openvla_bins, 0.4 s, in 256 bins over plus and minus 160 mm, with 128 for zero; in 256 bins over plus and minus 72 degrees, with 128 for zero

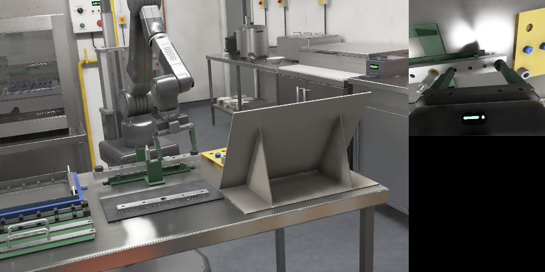R -91 53 1594, 18 94 28, 93 -25 27, 110. Base. Camera 524, -8 -96 -26

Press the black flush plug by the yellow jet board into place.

128 122 126 128 128 128 255 128 128 128
